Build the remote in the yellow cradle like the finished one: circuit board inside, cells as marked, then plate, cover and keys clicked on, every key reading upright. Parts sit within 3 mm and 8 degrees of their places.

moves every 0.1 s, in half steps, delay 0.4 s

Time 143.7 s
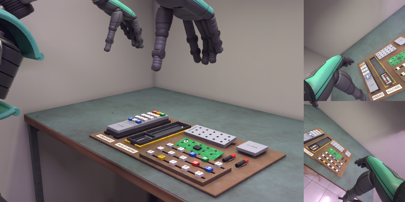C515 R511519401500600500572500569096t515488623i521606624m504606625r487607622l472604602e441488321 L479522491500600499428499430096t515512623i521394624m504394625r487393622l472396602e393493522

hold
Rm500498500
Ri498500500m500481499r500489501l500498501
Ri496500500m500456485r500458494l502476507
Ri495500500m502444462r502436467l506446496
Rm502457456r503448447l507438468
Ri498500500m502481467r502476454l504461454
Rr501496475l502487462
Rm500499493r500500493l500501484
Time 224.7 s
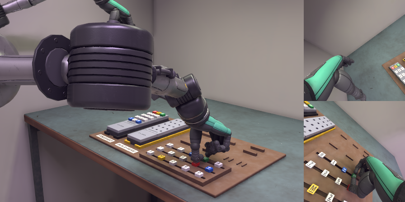C515 R531586441500600500575500567004t517532606i519559608m506543574r490540566l479539560e486514347 L472522548500600499428499430096t515512623i521394624m504394625r487393622l472396602e375501519

Rl500500499
Rt500500499i500498500
Rt499500500i499501501m500500501r500500501l500500501
Rt499498500i499502501m500500501r500500501l500500501
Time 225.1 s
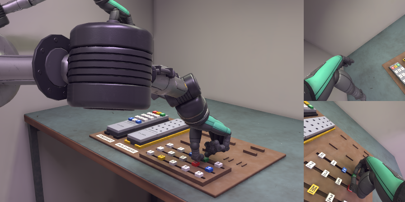C515 R530586441500600500575500567002t517534607i518558608m506543574r490540566l479539560e486514347 L472522548500600499428499430096t515512623i521394624m504394625r487393622l472396602e375501519

Rt500497500i500503500
Rt500496500i500503500
Rt500498500i499505499
Rt501500500i499503499
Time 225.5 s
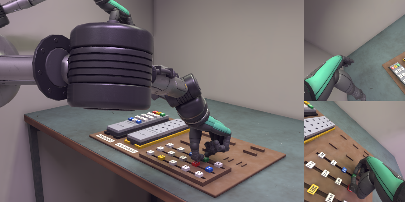C515 R531586441500600500575500567003t517533607i518559609m506543574r490540566l478539560e486514347 L472522548500600499428499430096t515512623i521394624m504394625r487393622l472396602e375501519

Rt500501500
R500500500
Rt500501500
hold
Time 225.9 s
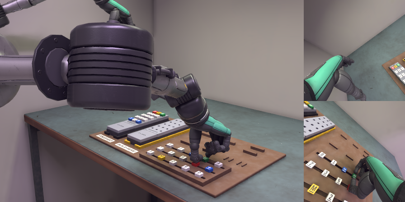C515 R530586441500600500575500567009t517530607i518563608m506543574r490540566l478539560e486514347 L472522548500600499428499430096t515512623i521394624m504394625r487393622l472396602e375501519

hold
Rt500505500i501495500
hold
Ri501495500
Rt500501500i500495500
Rt500498499i500498499
Rt500501498i500497498m500500497r500500498l501500498
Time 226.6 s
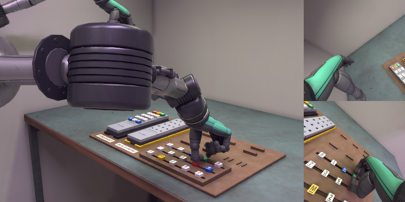C515 R531587441500600500575500567003t517534607i518560608m506543574r490540566l478539560e486514347 L472522548500600499428499430096t515512623i521394624m504394625r487393622l472396602e375501519

Rt501503497r500500497
Rt501505498i501496499m500500497l501500497
Rm500500497r500500497l501500497
Rt500504498i501496498m500500497r500500497
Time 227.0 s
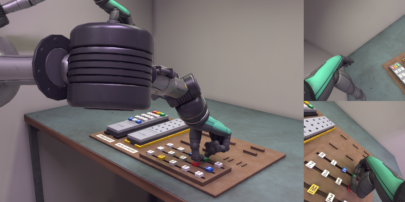C515 R531587441500600500575500567003t517533607i518558608m506543574r490540566l479539560e486514347 L472522548500600499428499430096t515512623i521394624m504394625r487393622l472396602e375501519

Rm500500497r500500497l500500498
R500494500m500500497r500500497l500500498
R500480500
R500466503m500500497r499501498l500501498
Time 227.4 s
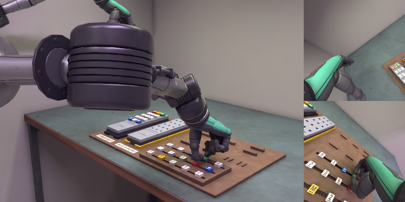C515 R531587441500600500575500567002t518533606i519558608m506544570r491540562l479539556e486514347 L472522548500600499428499430096t515512623i521394624m504394625r487393622l472396602e375501519

R499458511
R496462537
R492474570m500501499r500501499l500501499
R487488597
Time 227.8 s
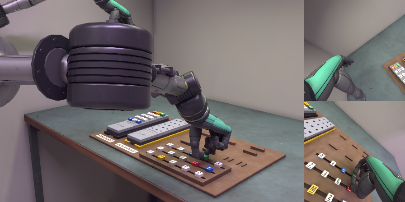C515 R531583441500600500575500567002t518534606i519558608m507544567r490540559l479539554e486513346 L472522548500600499428499430096t515512623i521394624m504394625r487393622l472396602e375501519

R486496605
R485498606
R486498605e508486603
R486500605
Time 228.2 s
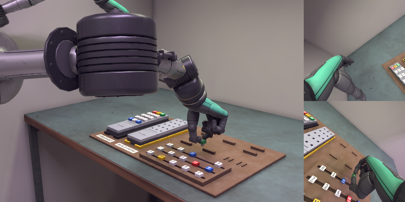C515 R529578454500600500575500567003t518534606i519558608m507544565r490541558l478541553e489510357 L472522548500600499428499430096t515512623i521394624m504394625r487393622l472396602e375501519

R486498605502498499500
R486500605
R488500604r500501499
R489506590
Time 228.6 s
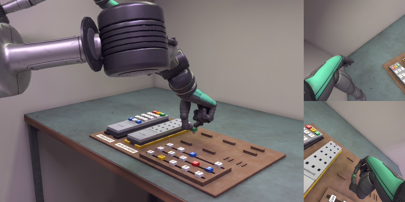C515 R527577476500600500575500567003t518534606i519558608m506545565r490541558l478541552e491507378 L472522548500600499428499430096t515512623i521394624m504394625r487393622l472396602e375501519

R492512565
R496514537
Re494500518
hold
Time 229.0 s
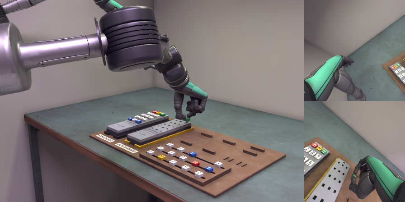C515 R525578497500600500574500567003t518534606i519558608m506545565r490542557l478541552e488511399 L472522548500600499428499430096t515512623i521394624m504394625r487393622l472396602e375501519

hold
hold
hold
hold
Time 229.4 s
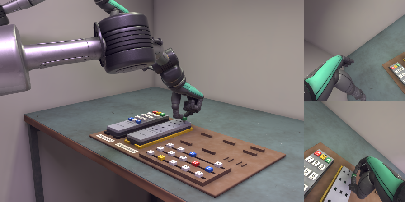C515 R524580502500600500574500567003t518534606i519558608m506545565r490542557l478541552e486511404 L472522548500600499428499430096t515512623i521394624m504394625r487393622l472396602e375501519

R502498499
hold
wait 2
R500502500
R503504500
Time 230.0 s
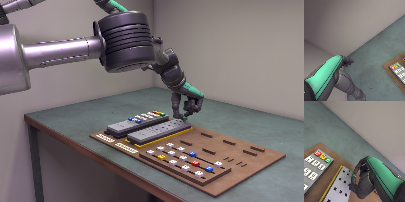C515 R524580501500600500574500567003t518534606i519558608m506545565r490542557l478541552e487512404 L472522548500600499428499430096t515512623i521394624m504394625r487393622l472396602e375501519

R501506502
R500506500
hold
hold
hold
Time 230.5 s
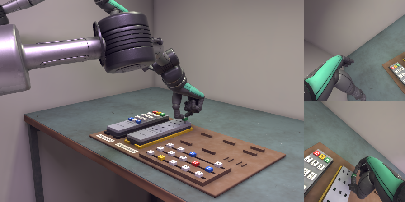C515 R525580502500600500574500567003t518534606i519558608m506545565r490542557l478541552e486512404 L472522548500600499428499430096t515512623i521394624m504394625r487393622l472396602e375501519

R500502500t500502500i500498499
R500506500t499500500i500499500
Rt500499500i500501500
Rt500498500i500502500
R499494498t501497500i500503500
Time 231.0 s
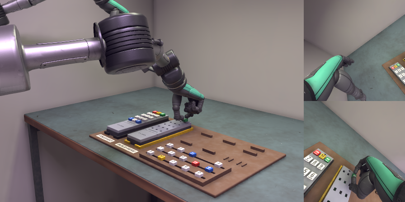C515 R525581501500600500574500567003t518534606i519558608m506545565r490542557l478541552e487512404 L472522548500600499428499430096t515512623i521394624m504394625r487393622l472396602e375501519

R498492494t500497500i499505500m500499504r500500502l500499502
R493494485m500500506r500497504l500500503
R489500476m500500506r500498506l500499503
R492510481m500500506r500500504
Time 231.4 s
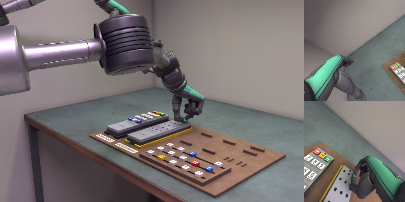C515 R525582502500600500574500567005t517532607i519559608m507545565r490542557l478541552e487513404 L472522548500600499428499430096t515512623i521394624m504394625r487393622l472396602e375501519

R497522492r500501503l500500502
R499530498498500501500m500500502r500500502l500500502
R496536498m500500501r500500502
R496536498r500500502l500500502
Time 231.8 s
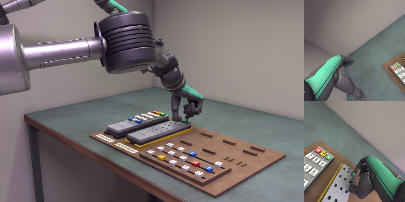C515 R523581498500600500574499567009t517530606i518564608m507544570r490540562l478540555e488512400 L472522548500600499428499430096t515512623i521394624m504394625r487393622l472396602e375501519

R496534495i499501504
Ri499501505
Ri499502506l501499501
R495528497t500496500i498507507
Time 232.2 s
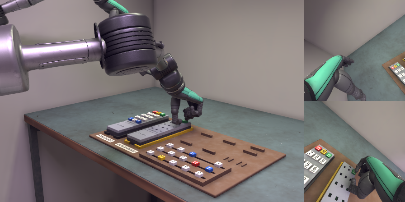C515 R524583498501600502574498567009t517530606i518563604m507544574r490540565l478540557e488513401 L472522548500600499428499430096t515512623i521394624m504394625r487393622l472396602e375501519

R495508497i498509507
R494490492i498510508e500484497
R491484476i498509506
R488486456i498508504
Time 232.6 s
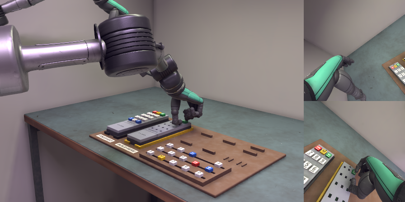C515 R524583499501600503574497567009t517529606i518563604m507544574r490541566l479539559e488513400 L472522548500600499428499430096t515512623i521394624m504394625r487393622l472396602e375501519

R479490425
R470494401i501498498
R464498390i501495496e511486394
R464500390i501495496e503488391
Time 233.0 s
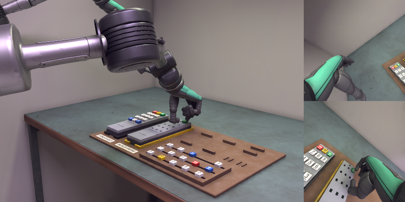C515 R522581494500600500574500567017t517526606i516573612m507544574r490541566l479539559e489510395 L472522548500600499428499430096t515512623i521394624m504394625r487393622l472396602e375501519

R464498390
R464502390
R466500389
R467502394
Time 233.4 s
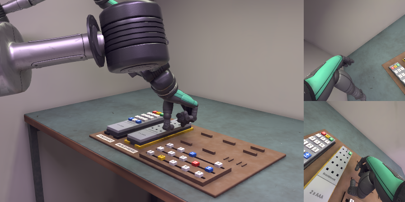C515 R515580473501600501574499567016t517526606i517569609m507544574r490541566l479539559e491507374 L472522548500600499428499430096t515512623i521394624m504394625r487393622l472396602e375500519

R473508414
R481516441
R491514469
hold
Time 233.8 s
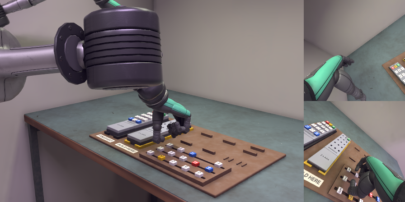C515 R507580451500600501574499567015t517526606i517569608m507544574r490541566l479539559e487511350 L472522548500600499428499430096t515512623i521394624m504394625r487393622l472396602e375501519

hold
hold
R498510504500498500500i501497500
R497522510500496500500t500503500i501495500
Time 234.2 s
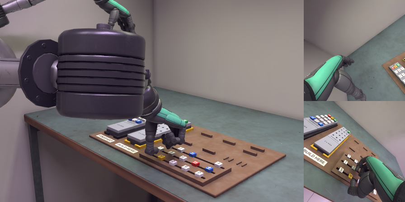C515 R505582443500600500574500567015t517526606i517569608m507544574r490541566l479539559e484514342 L472522548500600499428499430096t515512623i521394624m504394625r487393622l472396602e375501519

R498524507
R500516503t500504500i500495500
R500508500i500495500
Rt500503500i500495500
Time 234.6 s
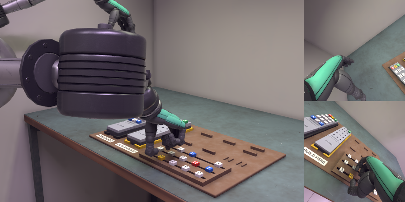C515 R504584444500600500573500568014t517526607i518566608m507544574r490541566l479539559e485514344 L472522548500600499428499430096t515512623i521394624m504394625r487393622l472396602e375501519

Rt500503500i501495500
Rt500503500i500495500
Rt500503500i501495500
Ri500499500
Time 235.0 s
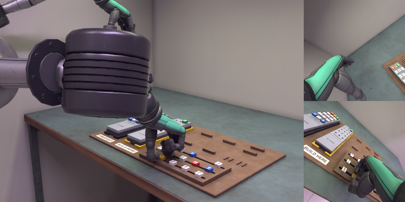C515 R505587444500600500573500569007t517531607i518560608m507544574r490541566l479539559e485515345 L472522548500600499428499430096t515512623i521394624m504394625r487393622l472396602e375501519

Rt501501498i501498498
Rt501503497i501496497m500500497r500500497l500500498
L500500500
Rt500504498i500495498m500500497l501500497
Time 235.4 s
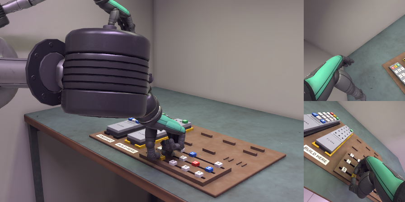C515 R505586444500600500573500569003t517533607i519557609m507544574r490541566l479539559e485515345 L472522548500600499428499430096t515512623i521394624m504394625r487393622l472396602e375501519

Rm500500497r500500497
Rm500500497l501501498
Ri501495498m500500497r500500497l500500498
hold
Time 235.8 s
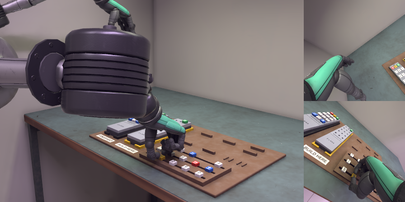C515 R504587444500600500573500569003t518533607i519558608m507544571r490541563l479539557e485515344 L472522548500600499428499430096t515512623i521394624m504394625r487393622l472396602e375501519

R500498500m500500497r500500497l500500498
R500486500
R500472503
R500458510m500501499r499501499l500501499
R505458526
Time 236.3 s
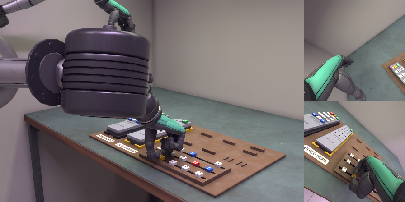C515 R504587444500600500573500569003t518533607i518558608m507544567r491540560l479539554e485515344 L472522548500600499428499430096t515512623i521394624m504394625r487393622l472396602e375501519

R517468560e522470559
R525484590e529466594
R528494606e527472611
R528500606e518482610
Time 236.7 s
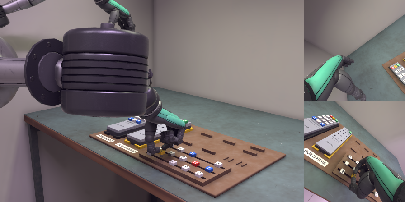C515 R505580445500600500573500569003t518533607i518558608m507544565r490541558l479540553e485513345 L472522548500600499428499430096t515512623i521394624m504394625r487393622l472396602e375501519

R528500606502502499500e510488609
R528496606
R528500606
R530500606
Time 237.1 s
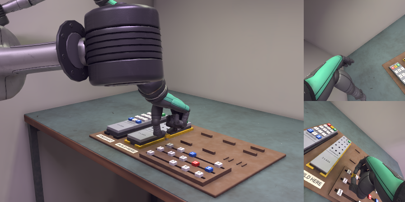C515 R510578463499600500573501569003t518533607i518558608m507545565r490541558l478541552e491507366 L472522548500600499429499430096t515512623i521394624m504394625r487393622l472396602e375501519

R530502606502502499500
R526504597
R520512574e475518581
R513516546
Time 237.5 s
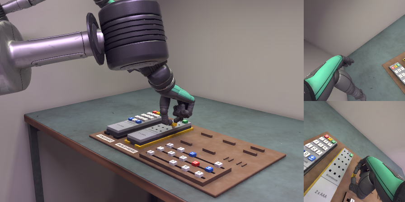C515 R516577485499600500573501568003t518533607i518558608m507545565r490541558l478541552e490508389 L472522548500600499428499430096t515512623i521394624m504394625r487393622l472396602e374501519

R509510521
hold
hold
R499500498
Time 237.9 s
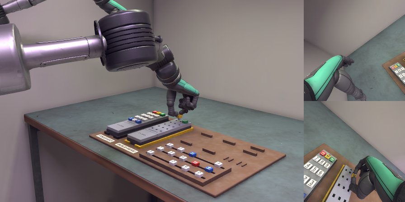C515 R521579503499600500574501567003t518533607i518558608m507545565r490541558l478541552e486512406 L472522548500600499428499430096t515512623i521394624m504394625r487393622l472396602e375501519

hold
R502502499
R505504496
R502506496
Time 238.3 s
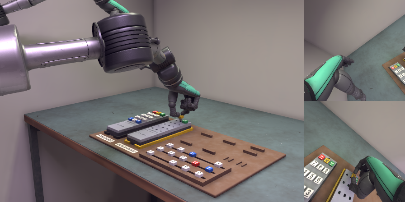C515 R522579505500600500574500567003t518533607i518558608m507545565r490541558l478541552e485512406 L472522548500600499428499430096t515512623i521394624m504394625r487393622l472396602e375501519

R500506497
hold
hold
hold
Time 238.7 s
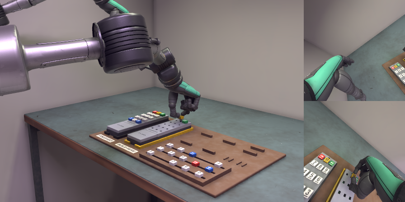C515 R522580504500600500574500567003t518533607i518558608m507545565r490541558l478541552e486513406 L472522548500600499428499430096t515512623i521394624m504394625r487393622l472396602e375501519

R500504500
R500506500t499503498i501494497r500501499
hold
hold
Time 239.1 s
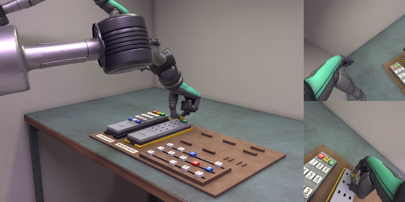C515 R522580504500600501574499567003t518533607i518558608m507545565r490541558l478541552e486513406 L472522548500600499428499430096t515512623i521394624m504394625r487393622l472396602e375501519

hold
R500500500
R500496500
R500494500
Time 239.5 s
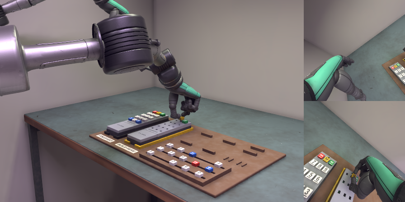C515 R522580504500600501574499567003t517533607i518558608m507545565r490542557l478541552e486513406 L472522548500600499428499430096t515512623i521394624m504394625r487393622l472396602e375501519

hold
hold
hold
R498500501
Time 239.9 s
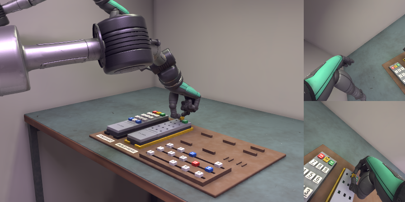C515 R522580504500600500574500567003t517533607i518558608m507545565r490542557l478541552e486513406 L472522548500600499428499430096t515512623i521394624m504394625r487393622l472396602e375501519

hold
R498504501
R498506501
hold
hold
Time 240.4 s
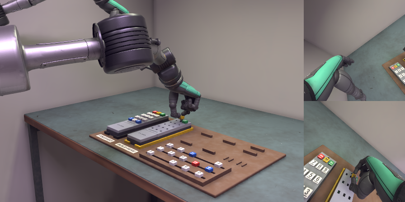C515 R522580504500600500574500567003t517533607i518558608m507545565r490542557l478541552e486513406 L472522548500600499428499430096t515512623i521394624m504394625r487393622l472396602e375501519

hold
R500504500
hold
hold
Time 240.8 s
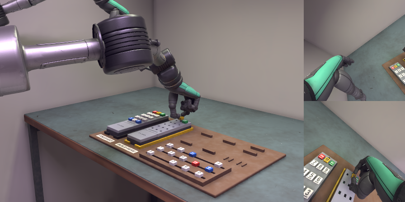C515 R522580505500600501574499567003t517533607i518558608m507545565r490542557l478541552e485513407 L472522548500600499428499430096t515512623i521394624m504394625r487393622l472396602e375501519

R502500499
R502494499
hold
hold
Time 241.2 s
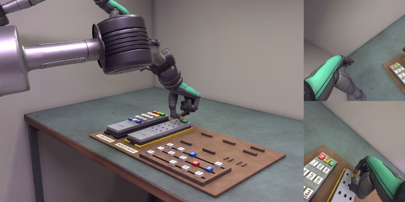C515 R522580505500600501574499567003t517533607i518558608m507545565r490542557l478541552e485513407 L472522548500600499428499430096t515512623i521394624m504394625r487393622l472396602e375501519

hold
hold
hold
R500500497
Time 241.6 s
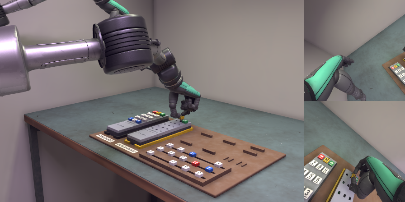C515 R522580505500600500574500567003t517533607i518558608m507545565r490542557l478541552e486513406 L472522548500600499428499430096t515512623i521394624m504394625r487393622l472396602e375501519

R502500496
R502504499
R500506500
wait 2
R499504498
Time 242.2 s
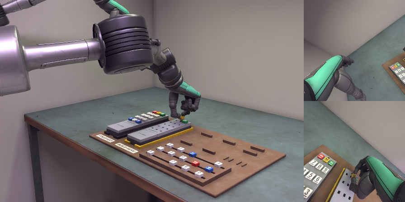C515 R523580504500600500574500567003t517533607i518558608m507545565r490542557l478541552e486513406 L472522548500600499428499430096t515512623i521394624m504394625r487393622l472396602e375501519

R500506500
hold
hold
hold
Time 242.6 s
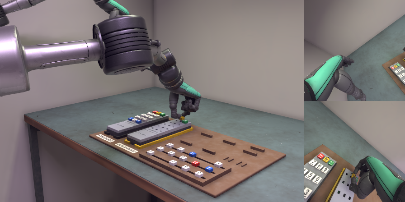C515 R523580504500600501574499567003t517533607i518558608m507545565r490542557l478541552e486513406 L472522548500600499428499430096t515512623i521394624m504394625r487393622l472396602e375501519

R499500498
R499496498
R500494500
hold
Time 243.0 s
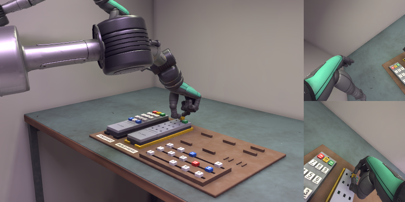C515 R523580504500600501574499567003t517533607i518558608m507545565r490542557l478541552e486513406 L472522548500600499428499430096t515512623i521394624m504394625r487393622l472396602e375501519

hold
hold
R498500497
hold
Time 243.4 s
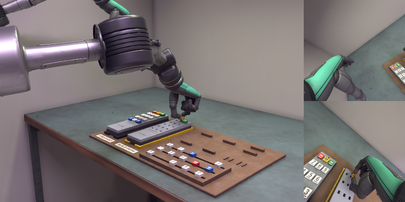C515 R523580504500600500574500567003t517533607i518558608m507545565r490542557l478541552e486513406 L472522548500600499428499430096t515512623i521394624m504394625r487393622l472396602e375501519

R498504497
R499506498
hold
hold
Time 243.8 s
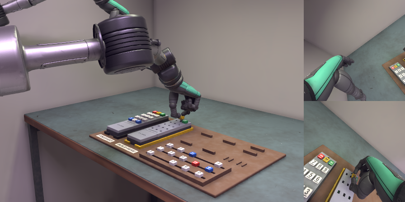C515 R522580504500600500574500567003t517533607i518558608m507545565r490542557l478541552e486513406 L472522548500600499428499430096t515512623i521394624m504394625r487393622l472396602e375501519

R500504500
hold
hold
R500502500
